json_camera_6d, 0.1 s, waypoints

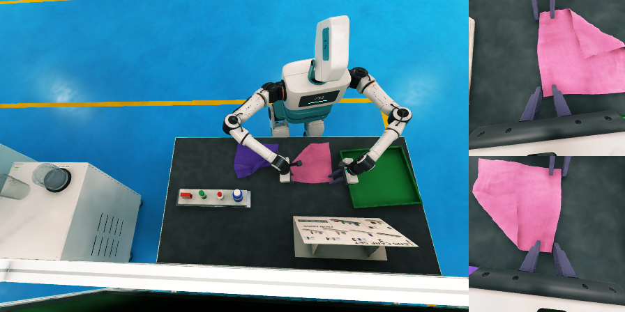R 323 126 1409, 42 36 84, -5 93 -37, 34. L 544 131 1387, -27 38 89, -5 -93 38, 27. Base. Camera 1375, -8 -41 -91
{"right": {"position": [0.323, 0.126, 1.409], "rotation": [0.908, -0.114, -0.403, -0.050, 0.926, -0.373], "gripper": 0.034}, "left": {"position": [0.544, 0.131, 1.387], "rotation": [-0.961, -0.059, -0.269, -0.049, -0.925, 0.377], "gripper": 0.027}, "base": [0.000, 0.000, 0.000]}

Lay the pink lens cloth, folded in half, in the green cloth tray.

{"right": {"position": [0.323, 0.128, 1.411], "rotation": [0.908, -0.107, -0.404, -0.055, 0.928, -0.369], "gripper": 0.023}, "left": {"position": [0.544, 0.133, 1.390], "rotation": [-0.962, -0.053, -0.268, -0.053, -0.926, 0.374], "gripper": 0.018}, "base": [0.000, 0.000, 0.000]}
